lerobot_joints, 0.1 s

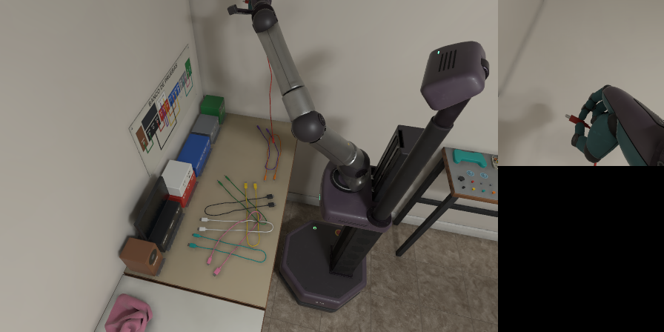R joints -30 42 -108 62 15 38 42, 544 -326 744, 38 -70 -60, 1 -65 76, 0, tips 18 34 106, 19 54 108, 7 45 63, -11 43 56, -22 42 51. Torso joints 738. Base. Camera 287 805 1220, 14 -61 -78, -97 -23 0
{"j1.pos": -30.5, "j2.pos": 42.1, "j3.pos": -107.7, "j4.pos": 61.7, "j5.pos": 15.0, "j6.pos": 38.4, "j7.pos": 42.1, "grip.pos": 0, "thumb_x.pos": 18.0, "thumb_y.pos": 34.4, "thumb_z.pos": 106.4, "index_x.pos": 18.9, "index_y.pos": 54.4, "index_z.pos": 108.3, "middle_x.pos": 6.5, "middle_y.pos": 45.3, "middle_z.pos": 63.0, "ring_x.pos": -10.5, "ring_y.pos": 42.6, "ring_z.pos": 55.8, "little_x.pos": -22.0, "little_y.pos": 42.0, "little_z.pos": 50.7, "t1.pos": 737.6, "forward.pos": 0.0, "left.pos": 0.0, "turn_left.pos": 0.0}

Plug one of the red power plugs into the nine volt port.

{"j1.pos": -29.5, "j2.pos": 32.4, "j3.pos": -96.0, "j4.pos": 63.9, "j5.pos": 17.3, "j6.pos": 27.3, "j7.pos": 30.9, "grip.pos": 0, "thumb_x.pos": 18.2, "thumb_y.pos": 41.0, "thumb_z.pos": 103.1, "index_x.pos": 19.7, "index_y.pos": 47.5, "index_z.pos": 104.4, "middle_x.pos": 6.5, "middle_y.pos": 44.5, "middle_z.pos": 63.3, "ring_x.pos": -10.1, "ring_y.pos": 42.1, "ring_z.pos": 56.2, "little_x.pos": -21.6, "little_y.pos": 41.9, "little_z.pos": 50.7, "t1.pos": 737.6, "forward.pos": 0.1, "left.pos": 0.0, "turn_left.pos": 0.0}
